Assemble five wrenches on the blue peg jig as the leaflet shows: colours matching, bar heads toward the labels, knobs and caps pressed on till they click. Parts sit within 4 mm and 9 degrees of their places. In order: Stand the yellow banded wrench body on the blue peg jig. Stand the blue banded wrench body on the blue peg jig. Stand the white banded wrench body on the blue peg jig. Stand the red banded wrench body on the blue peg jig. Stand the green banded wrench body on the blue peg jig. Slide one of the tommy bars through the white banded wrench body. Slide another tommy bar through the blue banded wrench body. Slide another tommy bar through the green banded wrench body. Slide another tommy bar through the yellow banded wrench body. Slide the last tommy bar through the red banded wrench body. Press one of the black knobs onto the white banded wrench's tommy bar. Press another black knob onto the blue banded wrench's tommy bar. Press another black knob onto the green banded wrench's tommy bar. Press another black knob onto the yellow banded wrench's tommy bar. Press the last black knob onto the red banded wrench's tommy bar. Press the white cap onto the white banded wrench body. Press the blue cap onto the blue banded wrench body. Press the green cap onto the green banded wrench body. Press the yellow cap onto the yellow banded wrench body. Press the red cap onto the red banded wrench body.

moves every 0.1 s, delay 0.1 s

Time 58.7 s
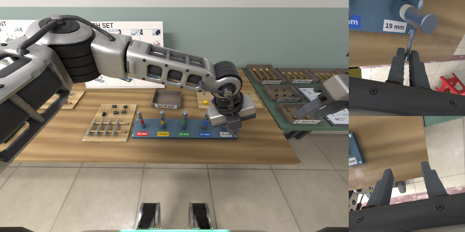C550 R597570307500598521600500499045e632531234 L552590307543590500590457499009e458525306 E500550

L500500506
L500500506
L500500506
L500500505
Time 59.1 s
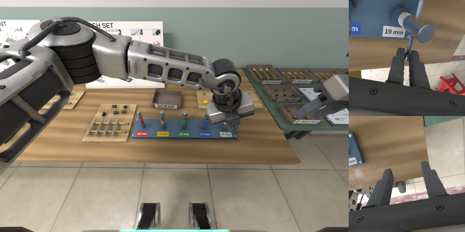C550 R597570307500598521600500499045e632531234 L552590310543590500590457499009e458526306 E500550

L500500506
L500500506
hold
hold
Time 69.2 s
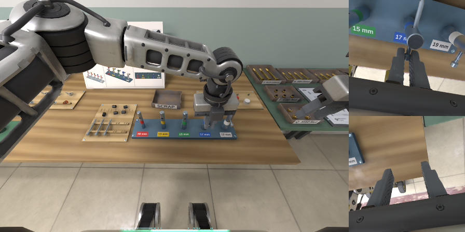C550 R597570307500598521600500499045e632531234 L532590312507600500600493499009e458520305 E500550

L500500500
hold
hold
hold
L500494490
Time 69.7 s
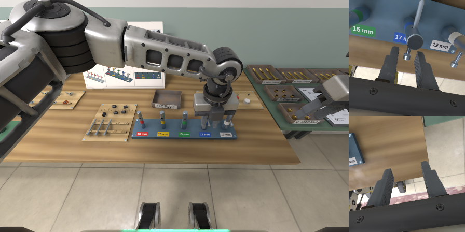C550 R597570307500598521600500499045e632531234 L532590312507600500600493499026e458520305 E500550

L496489481
L479489481
L460492487500500501500
L446496494
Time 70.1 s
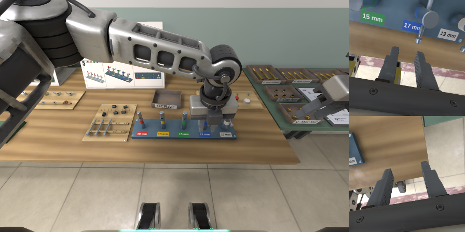C550 R597570307500598521600500499045e632531234 L524586305507600501600493499026e449516305 E500550

L440499498499500501500e444492495
L437501500499500502500
L437501500
L437501500500500502500
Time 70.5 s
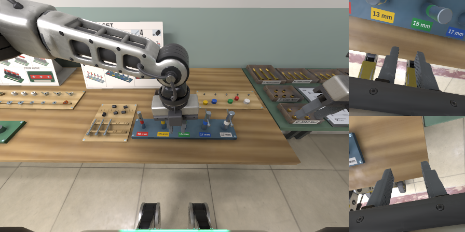C550 R597570307500598521600500499045e632531234 L501586305505600500600495499026e431514303 E500550

L437501501
L437501501499500502500e445501470
L437502501499500502500e448502465
L437501500e449505459
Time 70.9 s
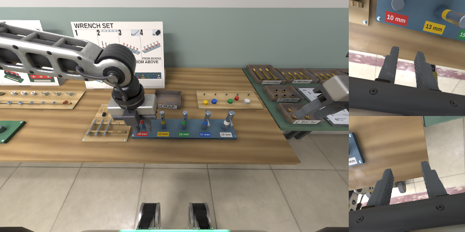C550 R597570307500598521600500499045e632531234 L472586305504600500600496499026e401514289 E500550

L437501500500500502500e454508456
L438503502500500502500e459511454
L441508505e469512458
L452517511500500502500e481512472
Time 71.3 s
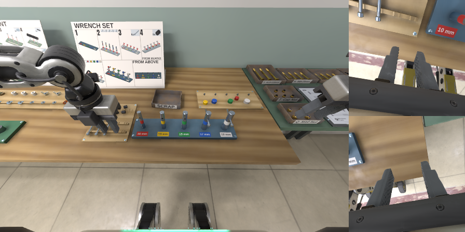C550 R597570307500598521600500499045e632531234 L446588306502600500600498499026e383519270 E500550

L466525516500500503500
L483525515
L494519511
L499510506
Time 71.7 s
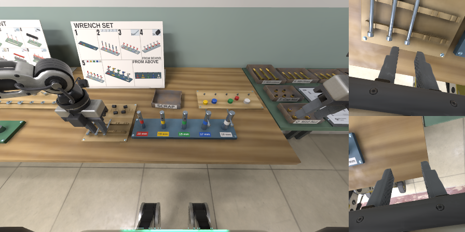C550 R597570307500598521600500499045e632531234 L437596311500600500600500499026e382522268 E500550

L500503503
hold
hold
L500508500
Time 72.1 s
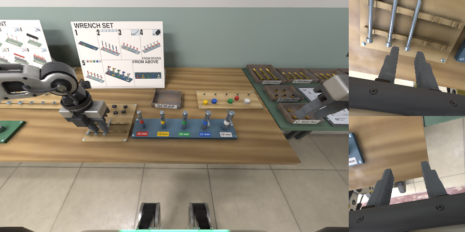C550 R597570307500598521600500499045e632531234 L437598312500600500600500499026e382523269 E500550

L500516500
L500518500
L500515501
L500509501
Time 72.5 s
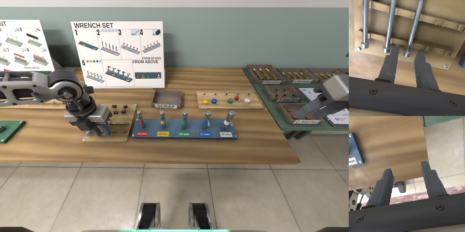C550 R597570307500598521600500499045e632531234 L437604312500600500600500499026e383524270 E500550

hold
hold
hold
L500500500500500500474
hold
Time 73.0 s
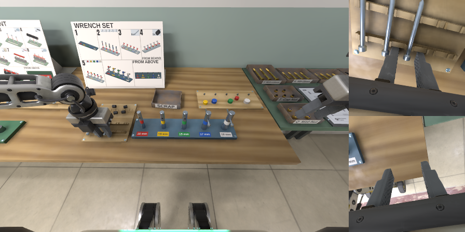C550 R597570307500598521600500499045e632531234 L437605313500600500600500499026e383525271 E500550

hold
hold
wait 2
L500489498
L502478494
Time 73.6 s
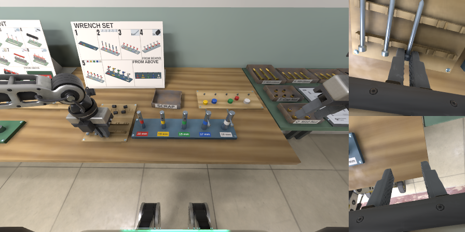C550 R597570307500598521600500499045e632531234 L437604312500600500600500499009e383525270 E500550

L506473478
L512473463
L525477459e499491496
L538482465e511487517
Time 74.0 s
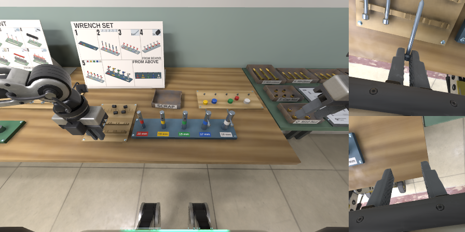C550 R597570307500598521600500499045e632531235 L442593300500600501600500499009e381522266 E500550

L549490479e526485539
L557496491e541487553
L561500497e552491556
L562500500e556493550
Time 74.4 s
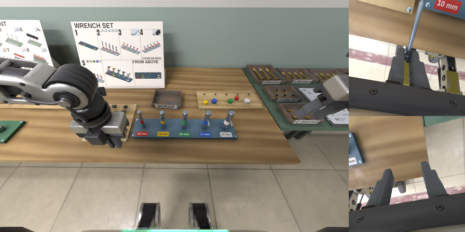C550 R597570307500598521600500499045e632531234 L462590294499600500600501499009e391517279 E500550

L562500500e558494542
L562500500
L562501499
L561500500
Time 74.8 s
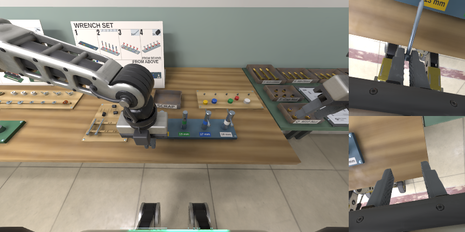C550 R597570307500598521600500499045e632531234 L487590294499600500600501499009e416515298 E500550

L555500503
L547500507
L532500512
L518500513
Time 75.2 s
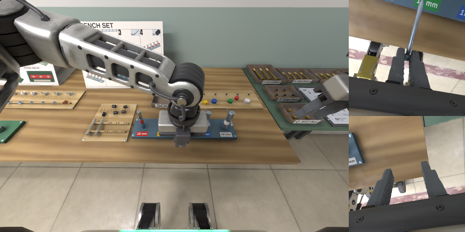C550 R597570307500598521600500499045e632531234 L510590296499600500600501499009e441517305 E500550

L507500509
hold
hold
L500500501
hold
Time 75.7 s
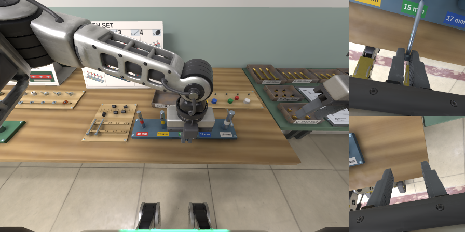C550 R597570307500598521600500499045e632531234 L512590298500600500600500499009e442517306 E500550

L500500503
L500500505
L500500506
L500500506
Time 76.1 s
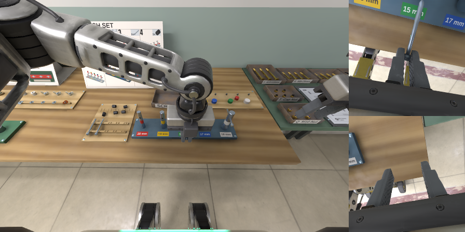C550 R597570307500598521600500499045e632531234 L512590299500600500600500499009e442518306 E500550

L500500506
L499500506
L499500506
L500500505
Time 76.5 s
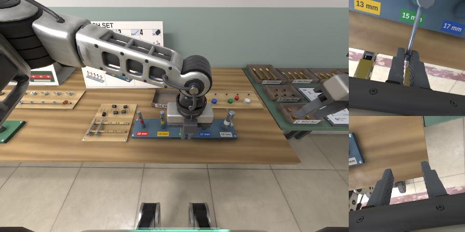C550 R597570307500598521600500499045e632531234 L512590302500600500600500499009e442518306 E500550

L501500505
L500500506
L500500506
L500500506e501498500
